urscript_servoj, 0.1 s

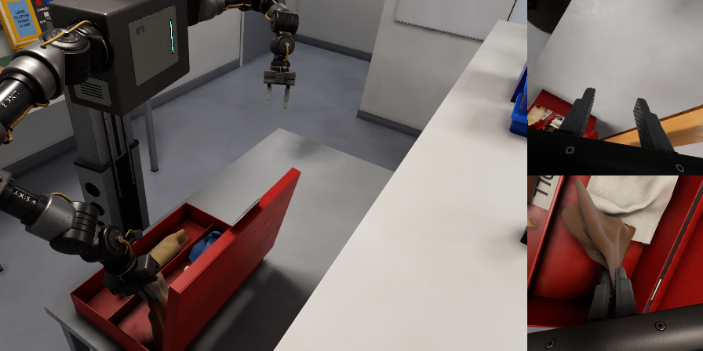R joints 74 80 -122 113 -20 -17 -10, 389 -460 111, 37 19 -91, 80 43 42, 4. L joints 82 75 -92 129 -61 0 72, 391 339 261, 13 -38 -91, 94 35 -1, 49. Torso joints 886. Base. Camera 802 -933 941, -26 76 -60, 93 37 7
servoj([1.2932, 1.3982, -2.1295, 1.9699, -0.3438, -0.2927, -0.1802]) # right
rq_move(246) # right
servoj([1.4309, 1.3137, -1.6096, 2.2528, -1.0604, -0.0032, 1.2652]) # left
rq_move(142) # left
set_torso([0.886])
set_base([0.000, 0.000, 0.0000])

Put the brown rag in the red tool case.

servoj([1.2748, 1.3876, -2.1390, 1.9383, -0.3560, -0.2719, -0.2157]) # right
rq_move(254) # right
servoj([1.4310, 1.3140, -1.6096, 2.2536, -1.0605, -0.0036, 1.2656]) # left
